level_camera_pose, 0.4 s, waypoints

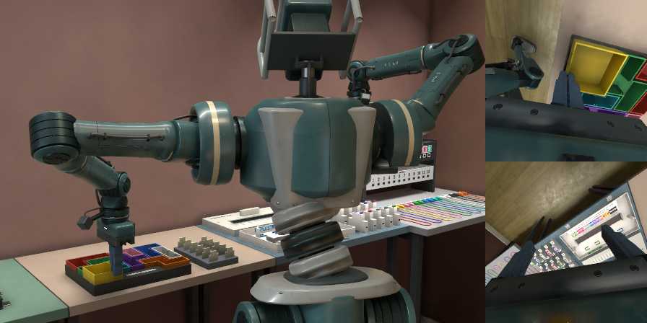R 335 200 1690, 0 100 0, -97 0 -24, 110. L -301 464 1342, 0 100 0, -60 0 80, 1. Base. Camera 516, 0 15 99, 100 0 0
R584550673500600500403500476110 L425616585500600500440500580001 B500500500

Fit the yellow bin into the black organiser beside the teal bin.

L425619585500600500440500580000
